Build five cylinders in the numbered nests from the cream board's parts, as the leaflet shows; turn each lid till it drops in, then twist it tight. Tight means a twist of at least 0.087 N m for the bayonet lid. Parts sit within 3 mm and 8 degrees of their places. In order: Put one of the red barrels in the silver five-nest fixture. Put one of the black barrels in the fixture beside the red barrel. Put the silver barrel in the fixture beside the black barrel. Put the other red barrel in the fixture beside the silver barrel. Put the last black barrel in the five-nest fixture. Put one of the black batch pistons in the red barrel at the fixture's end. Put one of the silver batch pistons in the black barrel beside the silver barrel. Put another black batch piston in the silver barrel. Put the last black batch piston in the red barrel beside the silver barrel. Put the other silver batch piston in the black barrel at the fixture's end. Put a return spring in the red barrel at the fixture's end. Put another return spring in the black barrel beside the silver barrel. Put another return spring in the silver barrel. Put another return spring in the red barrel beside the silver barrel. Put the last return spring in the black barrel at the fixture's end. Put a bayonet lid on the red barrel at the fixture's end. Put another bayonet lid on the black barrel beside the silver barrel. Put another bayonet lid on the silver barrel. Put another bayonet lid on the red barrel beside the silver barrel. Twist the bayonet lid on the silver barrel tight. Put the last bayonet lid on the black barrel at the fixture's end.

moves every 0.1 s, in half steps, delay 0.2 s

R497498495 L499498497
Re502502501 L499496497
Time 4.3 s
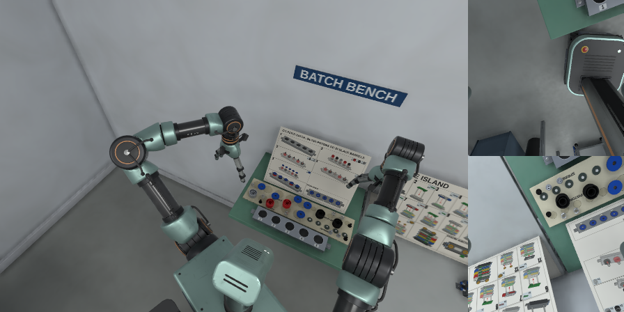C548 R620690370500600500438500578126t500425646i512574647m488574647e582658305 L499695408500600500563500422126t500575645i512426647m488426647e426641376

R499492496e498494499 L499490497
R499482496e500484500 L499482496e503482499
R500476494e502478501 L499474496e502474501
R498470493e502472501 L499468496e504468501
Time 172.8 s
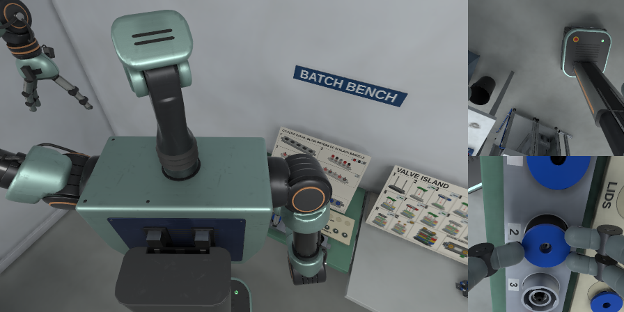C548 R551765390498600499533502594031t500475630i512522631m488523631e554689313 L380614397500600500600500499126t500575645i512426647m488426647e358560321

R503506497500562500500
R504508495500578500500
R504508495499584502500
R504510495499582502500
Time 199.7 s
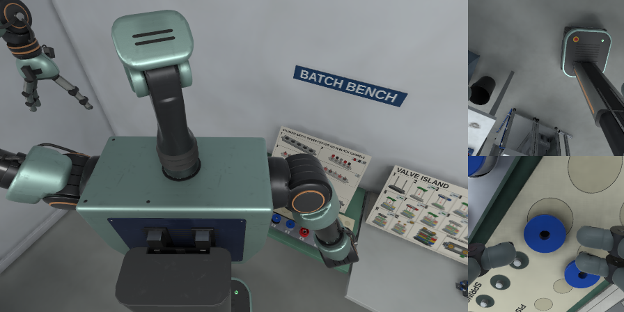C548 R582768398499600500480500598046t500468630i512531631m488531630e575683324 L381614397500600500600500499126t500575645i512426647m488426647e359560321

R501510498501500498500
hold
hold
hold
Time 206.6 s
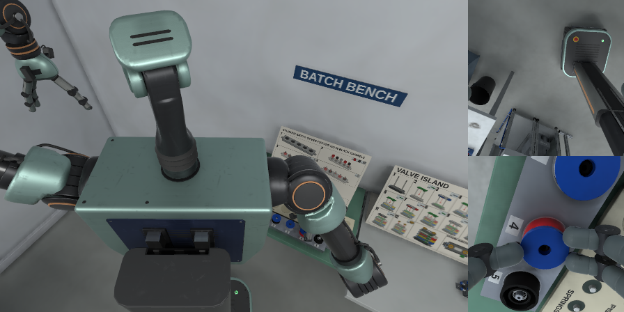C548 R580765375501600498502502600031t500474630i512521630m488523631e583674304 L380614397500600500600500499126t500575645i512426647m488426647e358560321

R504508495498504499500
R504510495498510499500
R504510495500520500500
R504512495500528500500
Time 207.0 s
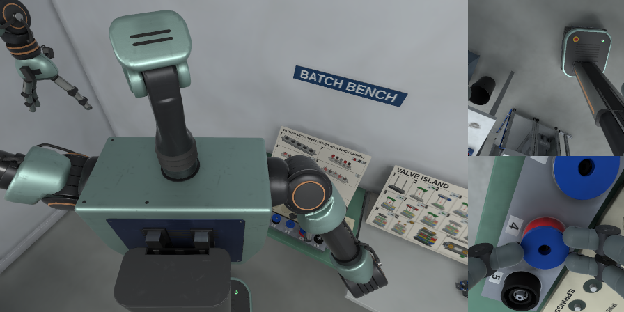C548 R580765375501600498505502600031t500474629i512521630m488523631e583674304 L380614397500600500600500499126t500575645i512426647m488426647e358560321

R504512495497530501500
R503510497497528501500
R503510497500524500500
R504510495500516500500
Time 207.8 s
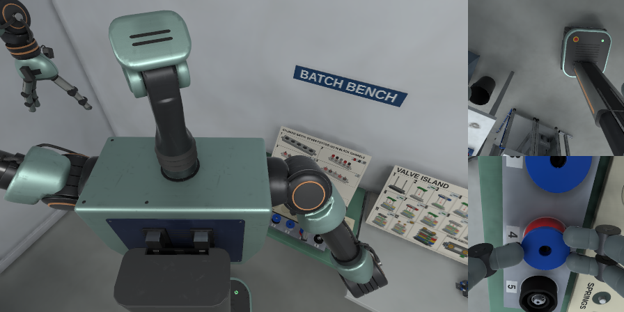C548 R580766375500600498532502595031t500474629i512521631m488523631e583674304 L380614397500600500600500499126t500575645i512426647m488426647e358560321

R504510495500502500500
hold
hold
R504510495498504499500
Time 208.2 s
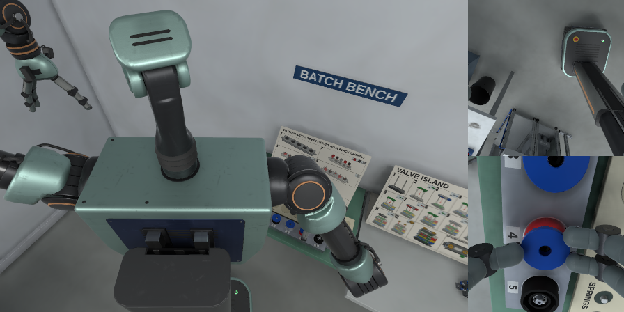C548 R580766375500600498533502594031t500474629i512521631m488523631e583674304 L380614397500600500600500499126t500575645i512426647m488426647e358560321

R504510495498510499500
R504512495499520502500
R504514495499530502500
R504514495500532500500
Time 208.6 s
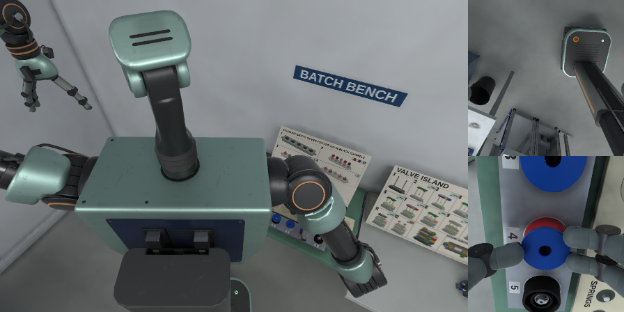C548 R580766375500600498539502592031t500474629i512521631m488523631e583674304 L380614397500600500600500499126t500575645i512426647m488426647e358560321

R504512495498528499500t500516493i500487494m500485494
R504512495497520501500
hold
R504512495500506500500
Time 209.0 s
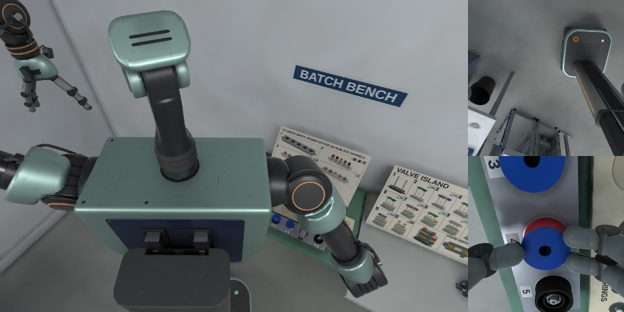C548 R580766375500600498555502583031t500474629i512521631m488523631e583674304 L380614397500600500600500499126t500575645i512426647m488426647e358560321

R504512495500506500500
R504512495500506500500
R504512495497506501500
R504512495497506501500
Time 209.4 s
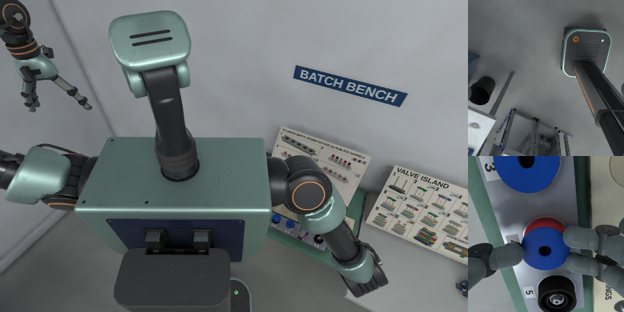C548 R580766375500600498558501582031t500474629i512521631m488523631e584673304 L380614397500600500600500499126t500575645i512426647m488426647e358560321

R504512495500508500500
hold
hold
R503500499500500500500
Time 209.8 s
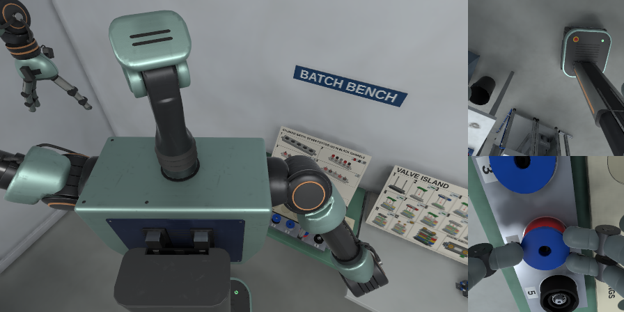C548 R580766375500600498561502580031t500474629i512521631m488523631e584673304 L380614397500600500600500499126t500575645i512426647m488426647e358560321

hold
hold
hold
hold
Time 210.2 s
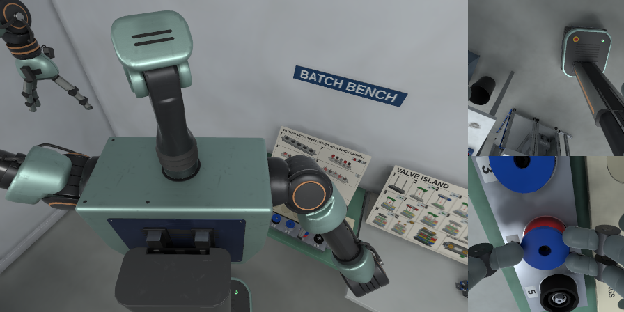C548 R580765375500600498560502580031t500474629i512520631m488523631e584673304 L381614397500600500600500499126t500575645i512426647m488426647e359560321

R501498498
hold
hold
Rt500517491
Rt500513494i500490496m500489496
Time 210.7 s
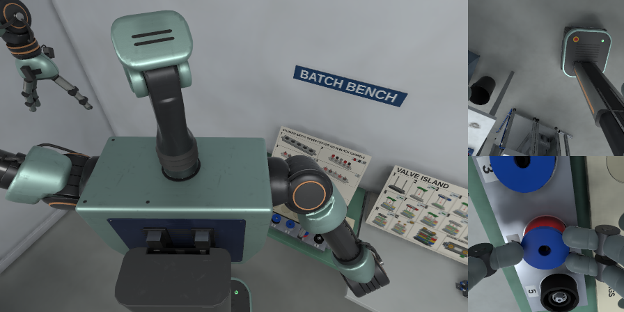C548 R580765375500600498561502580031t500474630i512520631m488523631e584673304 L381614397500600500600500499126t500575645i512426647m488426647e359560321

Rt500505498i500497499m500496499
Rt500499500i500501500m500501500
Rt500497500i500502500m500502500
Rt500496500i500504500m500504500
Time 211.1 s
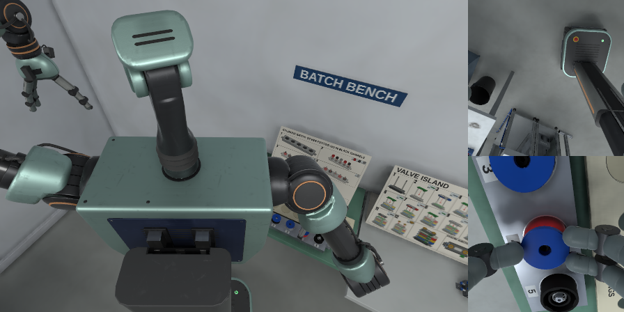C548 R580765375500600498561502580031t500474630i512521631m488523631e584673304 L381614397500600500600500499126t500575645i512426647m488426647e359560321

Rt500495500i500505500m500505500
Rt500495500i500509500m500507500
hold
Rt500499500i500505499
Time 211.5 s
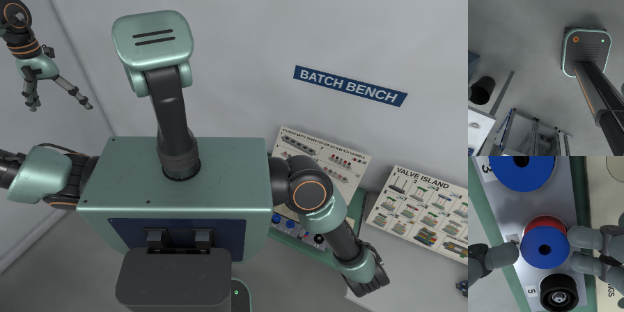C548 R581765375500600498560502580042t500469630i512526631m488528631e584673304 L381614397500600500600500499126t500575645i512426647m488426647e359560321

Rm500501499
R501496496
R499482496
R494470500500496500500
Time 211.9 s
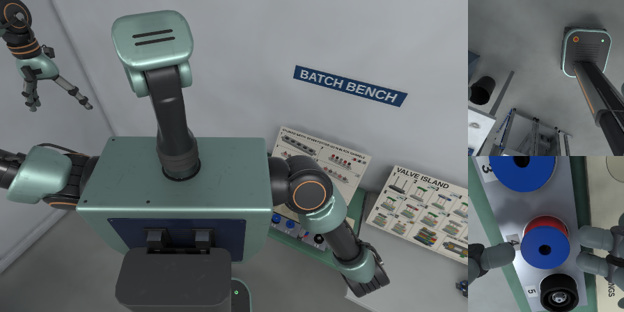C548 R581765375500600498561502580047t500468630i512531630m488531631e584673304 L381614397500600500600500499126t500575645i512426647m488426647e359560321

R475476511500484500500
R457488521502474501500
R442496529502464501500
R439498532503460499500
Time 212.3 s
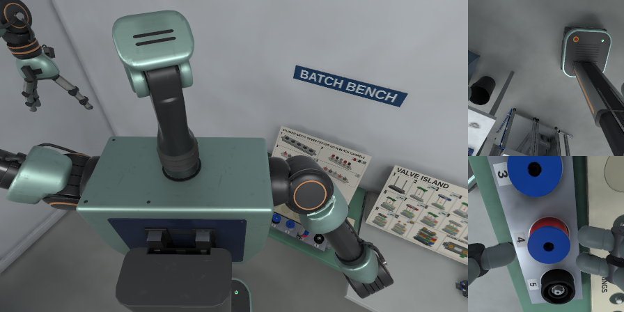C548 R576761377500600499552501585046t500468630i512531630m488531630e583674304 L381614397500600500600500499126t500575645i512426647m488426647e359560321

R454498523503472499500
R473498512502484501500
R491500503
R498500499500498500500
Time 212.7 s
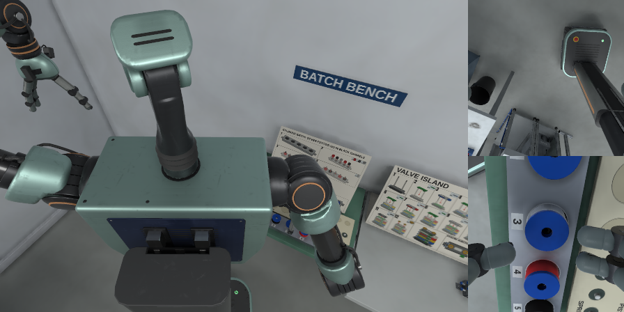C548 R566760382500600500533500594046t500468630i512531630m488531630e572681305 L380614397500600500600500499126t500575645i512426647m488426647e359560321

hold
hold
R503502499
R503508499
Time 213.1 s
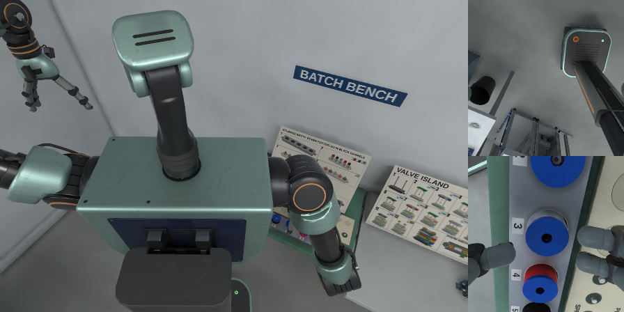C548 R566761382500600500532500595046t500468630i512531630m488531630e571682306 L381614397500600500600500499126t500575645i512426647m488426647e359560321

R502514501
R500518500
R501516498
R501510498
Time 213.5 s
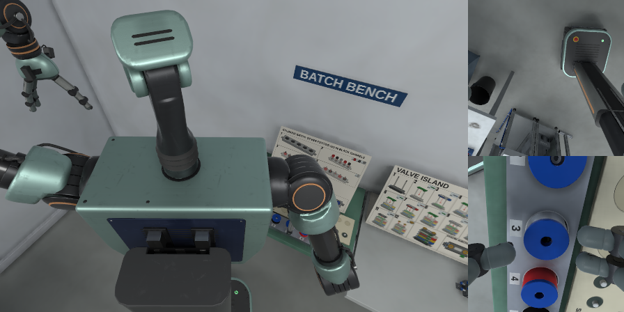C548 R566763382500600500532500595046t500468630i512531630m488531630e570682306 L381614397500600500600500499126t500575645i512426647m488426647e358560321

R501504498
hold
hold
hold
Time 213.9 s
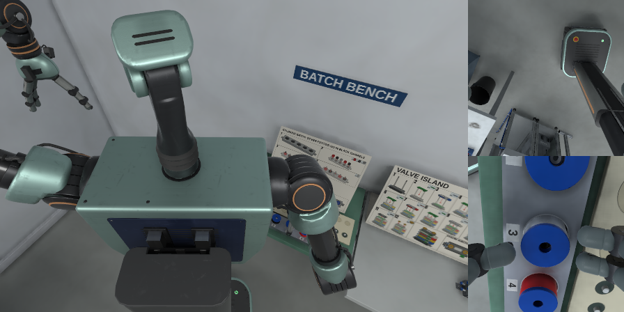C548 R566765382500600500532500595046t500468630i512531630m488531630e569683306 L381614397500600500600500499126t500575645i512426647m488426647e358560321

Rt500503500i500495500m500495500
hold
Rt500506500i500495500m500495500
Rt500505500i500495500m500495500
Rt500504500i500495500m500495500
Rt500503500i500495500m500495500
